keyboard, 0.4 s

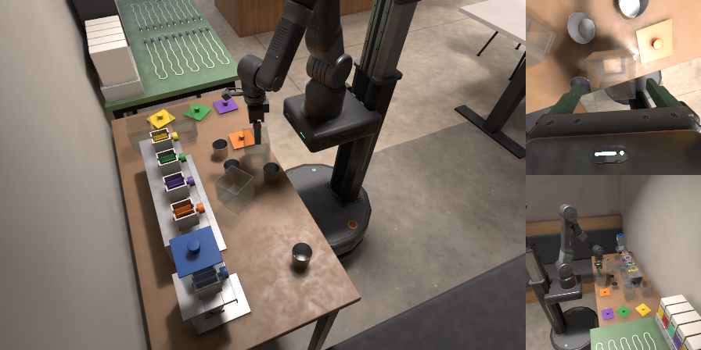R -35 752 853, 0 100 0, -13 0 99, 110. Base. Camera 912, -1 76 65, 100 1 0

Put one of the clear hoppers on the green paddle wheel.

> f32 s2
